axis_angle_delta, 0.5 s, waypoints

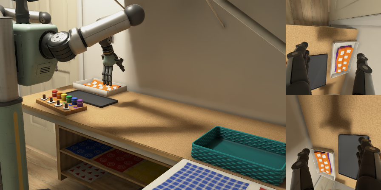R 499 -208 950, 37 -2 -93, -92 6 -38, 126, tips 0 -76 144, 23 74 147, 0 74 147, -23 74 147. L 539 257 964, 37 -2 -93, 92 -7 38, 126, tips 0 76 145, 23 -74 147, 0 -74 147, -23 -74 147. Base. Camera -974 -1295 1373, 82 50 -28, 53 -85 3

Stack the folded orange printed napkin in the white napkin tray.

right position: -0.4 -0.3 0.0; rotation: -0.48 0.88 -0.03 0.2; thumb: 0.0 0.0 0.0; index: 0.0 0.0 0.0; middle: 0.0 0.0 0.0; ring: 0.0 -0.1 0.0
left position: -0.3 0.2 0.0; rotation: 0.12 0.98 0.18 0.1; thumb: 0.0 0.0 0.0; index: 0.0 0.0 0.0; middle: 0.0 0.1 0.0; ring: 0.0 0.1 0.0
base: 0.0 0.0 0.0
